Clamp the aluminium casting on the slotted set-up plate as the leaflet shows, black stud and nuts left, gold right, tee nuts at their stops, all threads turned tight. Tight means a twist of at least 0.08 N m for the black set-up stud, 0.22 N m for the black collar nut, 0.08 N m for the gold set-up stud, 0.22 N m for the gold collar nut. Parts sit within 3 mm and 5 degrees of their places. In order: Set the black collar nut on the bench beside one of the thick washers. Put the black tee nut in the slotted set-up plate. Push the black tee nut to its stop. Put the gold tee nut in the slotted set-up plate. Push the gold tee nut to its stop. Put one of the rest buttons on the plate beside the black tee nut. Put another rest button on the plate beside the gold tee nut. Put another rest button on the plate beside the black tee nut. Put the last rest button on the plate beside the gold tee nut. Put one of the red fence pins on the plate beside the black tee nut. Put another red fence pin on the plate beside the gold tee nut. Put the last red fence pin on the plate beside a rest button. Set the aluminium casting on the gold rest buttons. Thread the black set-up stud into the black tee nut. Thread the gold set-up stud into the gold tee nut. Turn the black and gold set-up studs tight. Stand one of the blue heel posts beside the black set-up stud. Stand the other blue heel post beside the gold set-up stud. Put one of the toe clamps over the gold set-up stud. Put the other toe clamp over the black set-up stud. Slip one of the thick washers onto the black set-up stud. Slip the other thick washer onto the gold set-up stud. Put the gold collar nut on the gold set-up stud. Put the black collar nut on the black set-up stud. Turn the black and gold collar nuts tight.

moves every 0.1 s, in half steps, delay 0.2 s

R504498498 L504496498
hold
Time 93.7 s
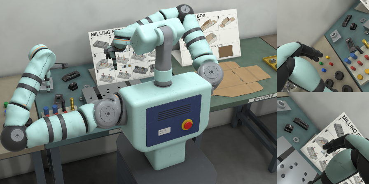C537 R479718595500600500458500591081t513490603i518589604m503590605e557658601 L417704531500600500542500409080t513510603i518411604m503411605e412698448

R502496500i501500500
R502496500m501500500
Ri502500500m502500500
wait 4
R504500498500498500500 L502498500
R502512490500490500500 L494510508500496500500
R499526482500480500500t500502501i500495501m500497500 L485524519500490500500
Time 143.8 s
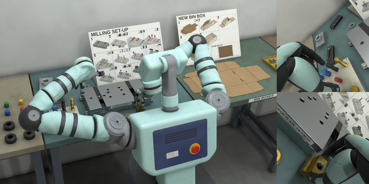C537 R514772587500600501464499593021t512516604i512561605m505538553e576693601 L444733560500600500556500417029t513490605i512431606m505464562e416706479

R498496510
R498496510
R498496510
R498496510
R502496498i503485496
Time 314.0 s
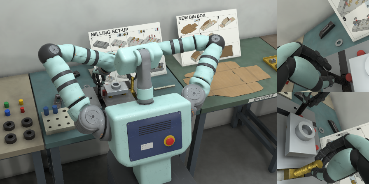C537 R504752615500600501406500534011t513527604i520551605m505550604e598695607 L463752600500600501576500435010t513473604i520451605m505449605e420682548

R500498498500562498500 L498498496500564500500t500496499i500501500m500504499
R498498496500592498500 L500498498500592500500t500495498i500502499m500505498
R498498498500610500500t502509497i499493498 L500498498500608498500t499494498
R498498500500616500500t502510497e400448494 L498498498500614498500t499492498i500503499m500506498
R500496500502616500500t503511497m500497499 L498498498500616500500t499491497
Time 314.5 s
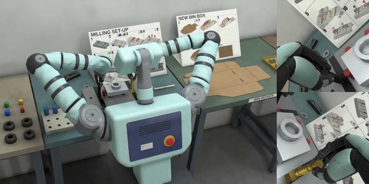C537 R504752615500600499438501579007t512528603i520550605m505547604e592691607 L464752599500600500531500405007t514471604i519452604m505449605e408691543

R500498500502616498500 L500498500502616500500t499490497m500506498
R502498500500614498500 L500498502502614498500i499503499m500507497
R502498500500614500500 L500498502500614498500t499490497
R502498500500602500500 L502498502500602498500
R502498500500580500500 L504498502500580496500
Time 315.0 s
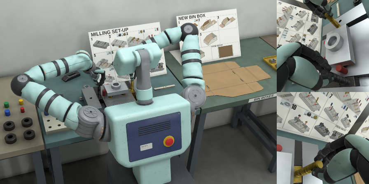C537 R504752615500600500550500586007t511528604i520548605m505546604e561681604 L463752599499600500423499436006t515471604i519453604m506450605e393712534

R502498500500550500500t503506498i499498499m500499499 L506498502500550498500t499494499i500501500m500503499
R502498500500520500500t500499500i500499500m500499500 L506498500t499500500i501500500m500499500
Ri500501500m500501500 L504498500498504500500t499500500i500499500m500498500
R502498498t500498500i500502500m500502500 L504498500t499501499i500498500m500497500
Rt501498500i500503500m500503500 Lt499501499i500497500m500497500
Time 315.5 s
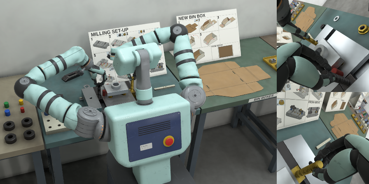C537 R504752615500600501580500560009t510526604i520549605m505547604e554682603 L463752599500600500404500471008t516472604i520453604m506450605e394717539

Rt501497500i500503500m500503500 Lt499502499i500497500m500497500
Rm500503500
Rt500499500 Lt498501500
R502496500500486500500t501500500i500502500m500503500 L502496498500488500500
R502498500500464500500i500502500m500503501 L502496498500464500500
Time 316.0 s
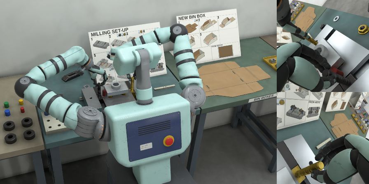C537 R504752615500600500580500560016t511523604i520552605m505551604e554682603 L463752599500600500404500471015t515476604i519450604m506446605e394717539

R504498498500436500500t502500500i500502500m500503501 L502498498500436500500t500499500
R504496498500408500500 L502498500500408502500i500499500m500499500
R502496500500392500500i500501500m501502500 L504496500500392502500t500500501i500497500
R502496500500388500500 L504494500500386500500i500497501
R502498500500388500500m500501500 L502496500500386498500t499501500i500497501e535444525
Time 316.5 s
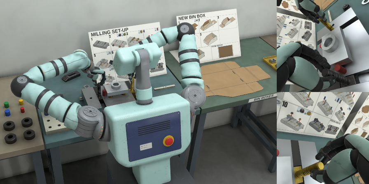C537 R504752615500600500535500594019t512523604i520555605m505555605e562680603 L463752599499600499435499424015t514475604i519449604m506445605e393711533

R502498500498386500500 L502498502502386500500t499501500
R502498500498386502500t500504501i500497501m500496501 L502498502500386502500t499495500i501503501m500504501
R502498500498388502500 L502496500500384502500t499496500
R502496500500400502500i500495500m500495500 L500494498500396502500t499495500i500505500m500505500
R502496500500422502500t500501499i499497499m500499499 L498494498500420502500t500499499i500502499m500501499
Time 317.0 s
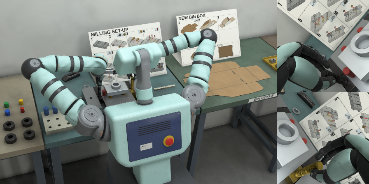C537 R504753615501600500434501575017t513525604i521554606m505554606e588688607 L463753599501600499535499407015t513475605i520447606m506446605e404695541

R498496500500452502500t500505498i499498499m500498499 L498496496500450502500t501494498i499503498m499502498
Rt501509497i499496498m500497498 Lt501489496i499504498m499505497
R498498498498510500500t501511496i499495498m500496498 L498498498500510502500t501487496i499505499m499506498
R500498496498534500500t501508498i499496499m500498499 L500498498500536500500i499504499
R500498496500564500500 L500498496500564500500
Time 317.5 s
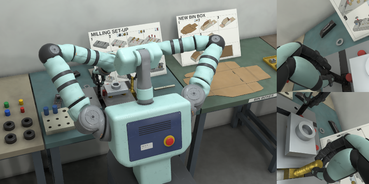C537 R504752615500600501406500535010t513528604i520551605m505549604e599696607 L463752600500600501576500435008t513471604i520452604m505449605e420682548

R498498498500592498500i499495499m500499500 L498498496500592500500i499504499m500507498
R498496500500610500500t502508497i499494498m500498499e416452499 L498498498500608500500
R498498500500614500500t502509497m500497499 L498498498500614500500
R500498500502616500500t503511497i499494498 L500498500500614498500
R500498500502616498500 L500498500500614498500
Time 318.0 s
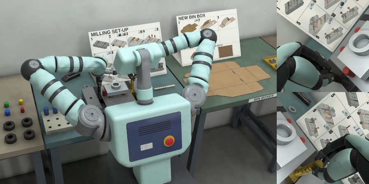C537 R504752615500600499457501590008t511528604i520550605m505548604e588688607 L463752599500600500510500400006t514470604i519453605m505449605e403696540

R500498500500616498500 L500498500500616498500
R502498500500616500500t504512496i499496499 L500500502500616498500t498489496m500505497
R502498500500604500500t505512496 L502498502500602498500
R502498500500580498500 L504498502500580498500
R502498502500550498500t503506498i500498499m500499499 L506498502500550498500t498495498i500502499m500502499
